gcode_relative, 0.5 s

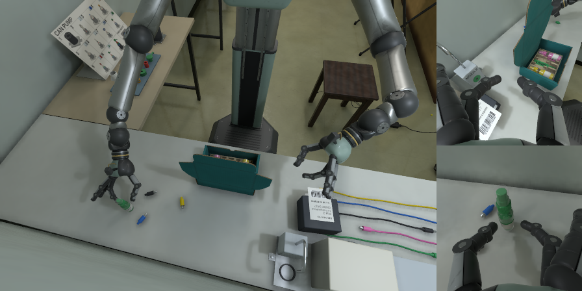R 780 -358 53, 80 24 -56, 29 -96 0, 40, tips 0 -30 145, 23 102 129, 0 28 146, -23 102 129. L 603 245 204, 53 -68 -51, -83 -54 -15, 28, tips 0 24 145, 23 -103 129, 0 -22 147, -23 -103 129. Base. Camera 939 74 837, -49 -15 -86, -22 97 -4

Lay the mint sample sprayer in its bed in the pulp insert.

T1 G91 G1 X15.8 Y8.2 Z-11.5 A0.3 B0.1 C-0.3 S42.7
T2 G91 G1 X0.2 Y0.6 Z-0.2 A0.0 B0.0 C0.0 S27.5
